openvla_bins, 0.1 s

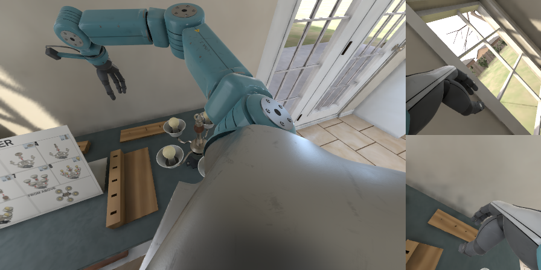R -341 -167 537, 3 81 58, -10 -57 81, 61, tips 15 9 124, 21 85 126, 4 85 125. L -581 158 -406, -54 42 72, 78 57 25, 30, tips 16 -24 124, 21 -69 125, 4 -69 125. Base. Head -72 47. Camera 585, 0 -68 -74

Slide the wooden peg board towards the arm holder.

done
